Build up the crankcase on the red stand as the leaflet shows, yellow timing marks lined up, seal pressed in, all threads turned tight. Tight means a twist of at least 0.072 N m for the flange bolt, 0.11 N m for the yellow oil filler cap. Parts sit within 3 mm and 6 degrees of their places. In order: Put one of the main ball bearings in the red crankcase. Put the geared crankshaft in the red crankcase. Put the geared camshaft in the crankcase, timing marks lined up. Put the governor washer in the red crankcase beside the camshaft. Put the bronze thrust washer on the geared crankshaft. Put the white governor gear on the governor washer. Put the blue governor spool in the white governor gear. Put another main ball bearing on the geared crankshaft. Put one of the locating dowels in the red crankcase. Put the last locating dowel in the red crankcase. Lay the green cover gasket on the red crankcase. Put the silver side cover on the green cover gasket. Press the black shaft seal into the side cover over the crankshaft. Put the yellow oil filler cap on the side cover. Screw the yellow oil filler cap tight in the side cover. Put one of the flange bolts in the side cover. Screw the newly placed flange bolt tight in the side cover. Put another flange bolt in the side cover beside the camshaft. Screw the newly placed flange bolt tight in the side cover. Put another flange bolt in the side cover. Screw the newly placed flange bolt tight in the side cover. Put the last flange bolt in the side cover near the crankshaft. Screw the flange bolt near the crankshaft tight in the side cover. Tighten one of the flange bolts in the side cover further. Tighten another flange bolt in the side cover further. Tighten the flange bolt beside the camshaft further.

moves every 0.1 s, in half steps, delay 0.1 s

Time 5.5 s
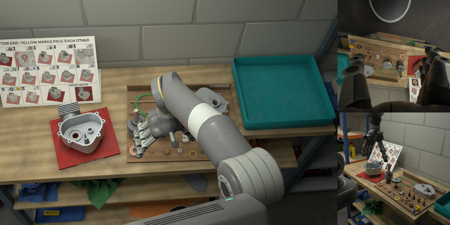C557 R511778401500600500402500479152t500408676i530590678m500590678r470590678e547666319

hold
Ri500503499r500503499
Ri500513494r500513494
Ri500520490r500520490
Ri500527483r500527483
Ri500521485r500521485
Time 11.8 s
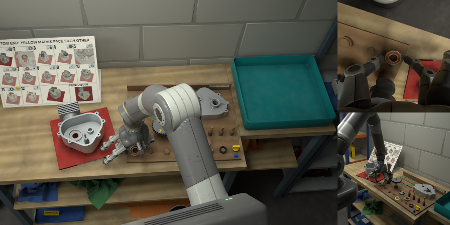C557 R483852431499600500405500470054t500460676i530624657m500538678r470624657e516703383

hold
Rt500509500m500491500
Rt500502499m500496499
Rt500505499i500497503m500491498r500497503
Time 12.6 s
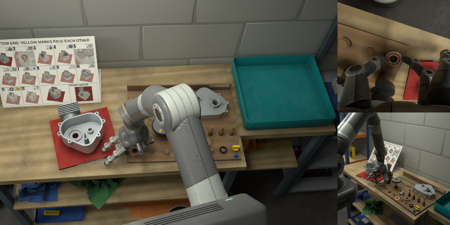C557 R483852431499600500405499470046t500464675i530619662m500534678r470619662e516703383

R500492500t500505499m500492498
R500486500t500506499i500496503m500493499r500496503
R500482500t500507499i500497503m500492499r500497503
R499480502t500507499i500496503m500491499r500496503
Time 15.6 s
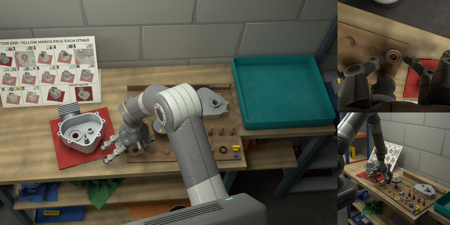C557 R484851431500600500405500470054t500460676i530624658m500537678r470624658e516702383

R500514500500500500500
hold
hold
hold
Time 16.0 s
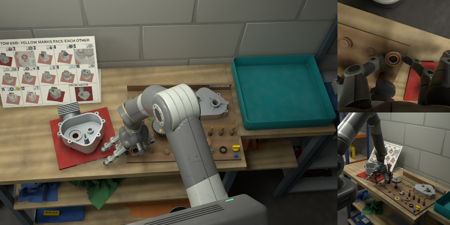C557 R484852431500600500405500470054t500461676i530624658m500537677r470624658e516703383

R500504500t500508500m500493501
R502502501t500502500m500497500
R502502501t500508499i500498502m500488498r500498502
Rt500513497i500494505m500479495r500494505
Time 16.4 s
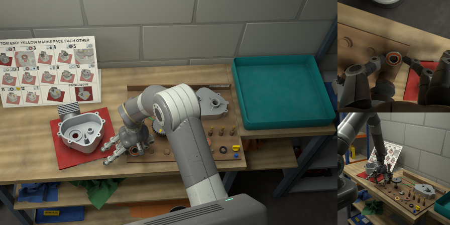C557 R484852431500600500405500470045t500464676i530623658m500533677r470623658e516703383

Rt500515496i500491507m500479494r500491507
Rt500516496i500491507m500480494r500491507
Ri500492506r500492506
Ri500492505r500492505
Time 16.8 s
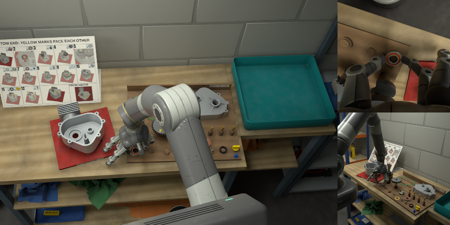C557 R484852431500600500405500470041t500466675i530613667m500530677r470613667e516703383

Ri500492505r500492505
Ri500493504r500493504
R500500500i500492504r500492504
R500496500
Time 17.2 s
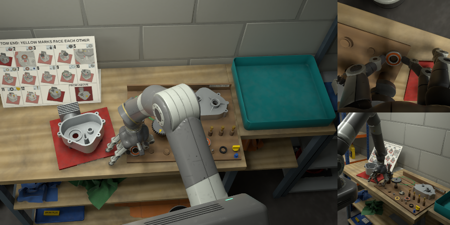C557 R484852431500600500405500470041t500466675i530603672m500530677r470603672e516703383

R500492500i500494503r500494503
R500486500i500494503r500494503
R500484500
R500478500
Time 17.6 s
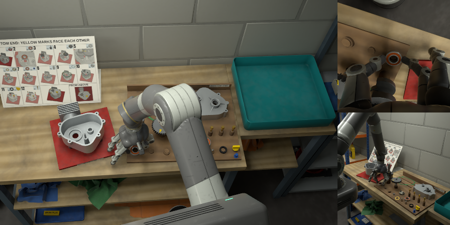C557 R484850431500600500405500470041t500467675i530596676m500530677r470596676e517701382

R500472500
R500480500
hold
hold
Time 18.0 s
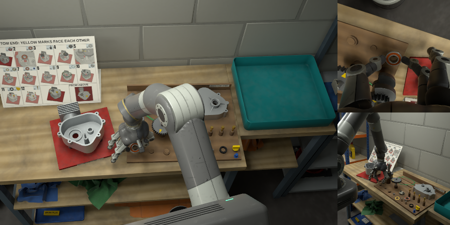C557 R484846431500600500405500470041t500467675i530595676m500530677r470595676e518699380

R500478500
R500454500
R500432500
R498418499
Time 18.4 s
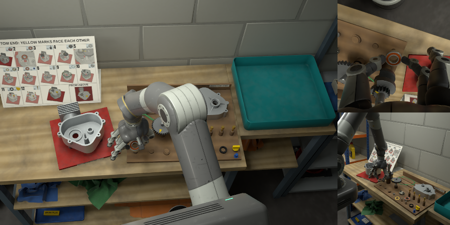C557 R484837431500600500405500470041t500467675i530595676m500530677r470595676e520694376

R489402503499502502500
R476398506499504504500
R447414512495508509500
R418440519494512513500
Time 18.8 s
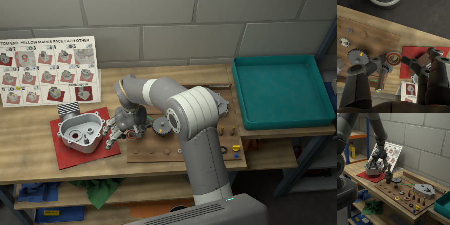C557 R477817432496600499404496473041t500467675i530595676m500530677r470595676e524686369

R400468527494514515500
R389488526495516519500
R388500523496516522500
R390502524497516520500
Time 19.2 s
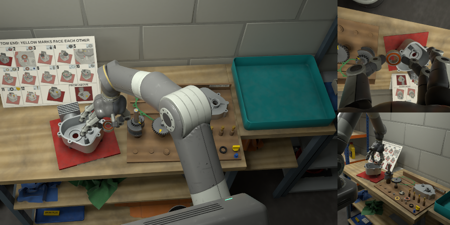C557 R454812437483598497403482485041t500467675i530595676m500530677r470595676e519693374

R392502524497516520500e465538524
R397506522499514520500
R414516518501512519500
R436526516500510515500
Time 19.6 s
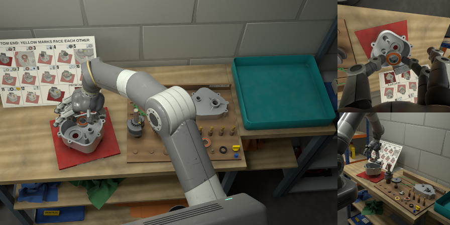C557 R431814442470595497405470496041t500467675i530595676m500530677r470595676e511702379

R466534509502506509500
R489534503
R500520500
hold
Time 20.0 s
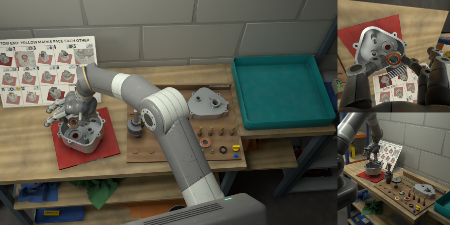C557 R426820443466594498406466498040t500467675i530595676m500530677r470595676e509706382

hold
hold
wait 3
R496518499500502500500
R494538500498502499500
